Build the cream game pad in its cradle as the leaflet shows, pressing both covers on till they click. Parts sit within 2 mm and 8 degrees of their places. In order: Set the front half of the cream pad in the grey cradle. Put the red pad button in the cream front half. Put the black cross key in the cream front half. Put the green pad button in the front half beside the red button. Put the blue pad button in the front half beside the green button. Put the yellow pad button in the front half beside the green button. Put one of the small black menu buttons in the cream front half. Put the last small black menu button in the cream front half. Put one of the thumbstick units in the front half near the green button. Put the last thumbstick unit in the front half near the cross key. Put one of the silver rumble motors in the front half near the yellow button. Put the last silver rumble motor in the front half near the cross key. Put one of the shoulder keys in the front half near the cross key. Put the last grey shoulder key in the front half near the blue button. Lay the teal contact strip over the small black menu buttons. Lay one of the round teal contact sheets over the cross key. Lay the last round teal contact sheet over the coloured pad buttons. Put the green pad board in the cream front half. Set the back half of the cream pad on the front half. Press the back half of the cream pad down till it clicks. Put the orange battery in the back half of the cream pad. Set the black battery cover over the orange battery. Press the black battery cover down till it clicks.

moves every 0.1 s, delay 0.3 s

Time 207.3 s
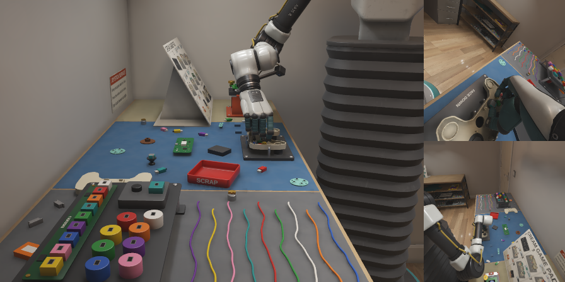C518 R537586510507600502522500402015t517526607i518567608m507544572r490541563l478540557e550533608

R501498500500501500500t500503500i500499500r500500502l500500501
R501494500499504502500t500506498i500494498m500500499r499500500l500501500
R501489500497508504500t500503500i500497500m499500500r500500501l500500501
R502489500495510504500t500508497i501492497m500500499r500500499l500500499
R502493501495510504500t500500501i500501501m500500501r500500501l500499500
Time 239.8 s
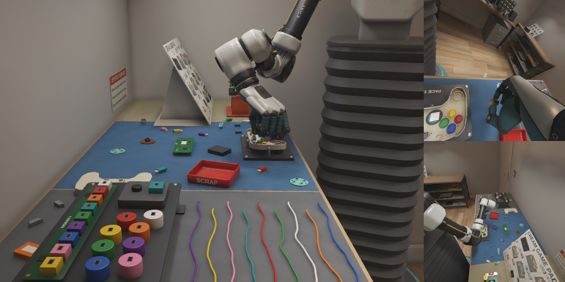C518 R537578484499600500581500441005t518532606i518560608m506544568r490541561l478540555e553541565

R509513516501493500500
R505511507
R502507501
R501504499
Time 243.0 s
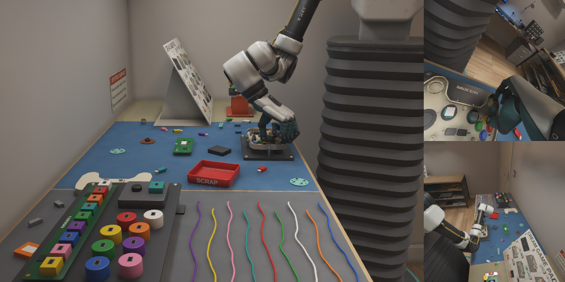C518 R545587500500600500596500471009t518529607i518562607m506544568r490541561l478540555e556544573

hold
hold
Ri499504501
hold
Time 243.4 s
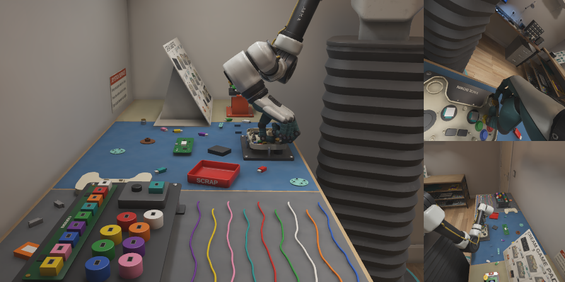C518 R545587500500600500596500471010t518528607i518563607m506544568r490541561l478540555e556544573

R501494499i499505502
R502486499
R501481499m500500501r500500501
R501482500i500499500m500500503r500500502l500500502
R501487500i500498499m500500504l500499503
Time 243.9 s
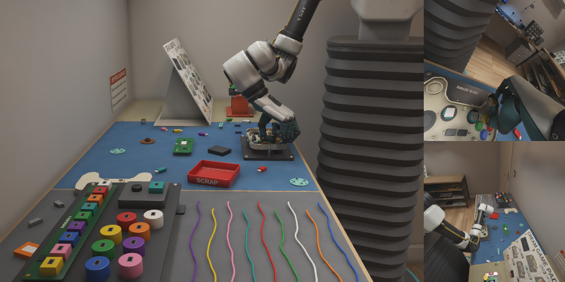C518 R545586499500600500596500471011t518528607i517566608m506544568r490541561l478540555e556544573

R501491500m500500504r500500502
R500495500r499500502l501499502
hold
R501498500m500500501r500500502
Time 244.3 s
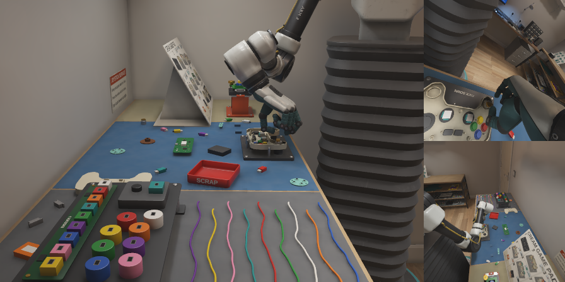C518 R546580499500600500596500471011t518528607i517566608m506543572r490541563l478540558e554543574

Rr500499501l500500501
Rr500499501
B499500501
B495499511
B489497528
B482495545
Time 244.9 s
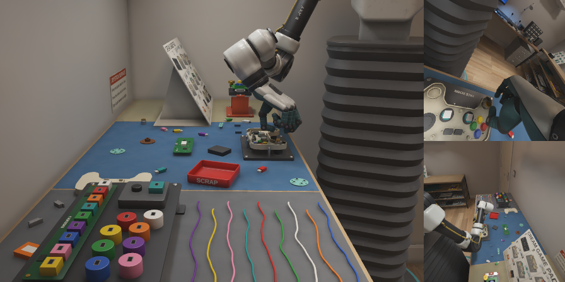C518 R545579499500600500596500471011t518529607i517566608m507543574r490540565l479539560e553542574

B479494552
B480494549
B486496535
B494498516
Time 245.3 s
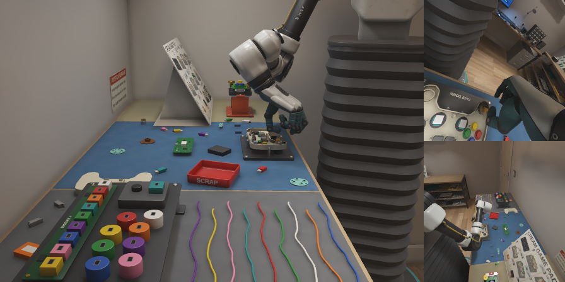C518 R550579497500600500597500477011t518529607i517566608m507543574r490540566l479539560e553542573

hold
hold
hold
hold
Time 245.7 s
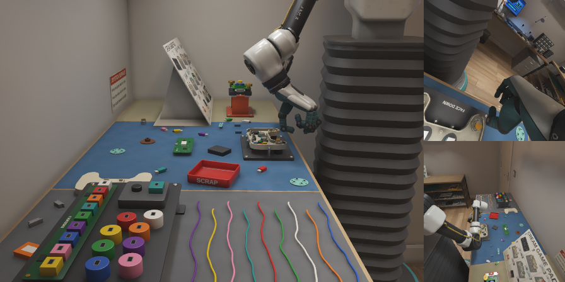C518 R558579497500600500599500488011t518529607i517566608m507543574r490540566l479539560e553542571

hold
R495499510500498500500
R487500518500496500500
R478502528500493500500
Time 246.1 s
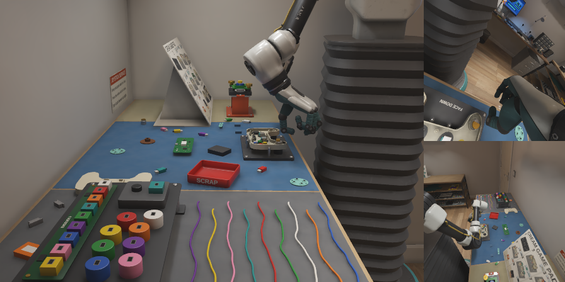C518 R558579495500600500599500487011t518529607i517566608m507543574r490540566l479539560e553542570

R472503534500491500500
R470503538500489500500
R471503538500489500500
R476503532500491500500
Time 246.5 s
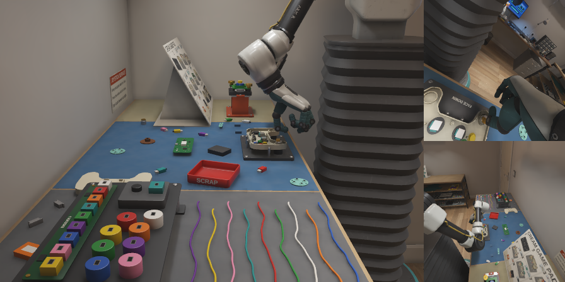C518 R553580502500600500600500492011t518529607i517566608m507543574r490540566l479539560e546539576

R480503526500493500500t500501499i500499499
R486503518t500504498i501496498m500500499r500500499l500500499
R492503511500498500500t500501500i500499500m499500500r500500501l501500500
R497503505t500504499i500496499m500500499r500500499l500500499
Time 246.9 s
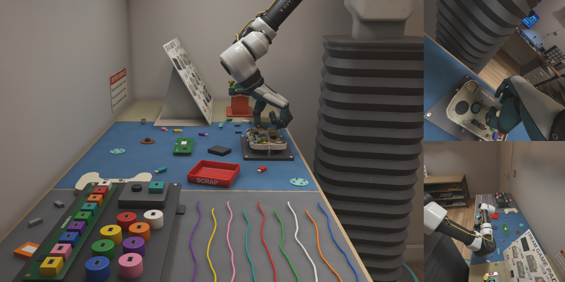C518 R543581514500600500600500505011t518529607i517566608m507543574r490540566l479539560e532528588

R499501502t500499501i500501501m500500501r500500501l501500500
R500500500
Rl500500501
hold
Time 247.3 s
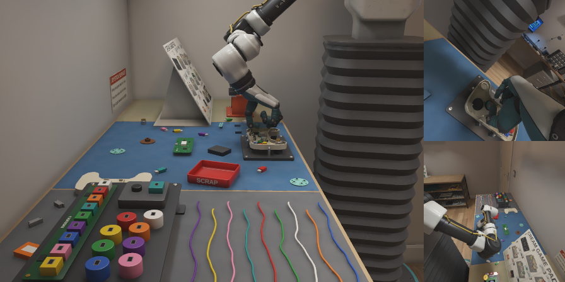C518 R538583521500600499600500510007t518531606i518563607m506543573r490540566l479539559e528523592

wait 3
R501499499
hold
R501499499
hold
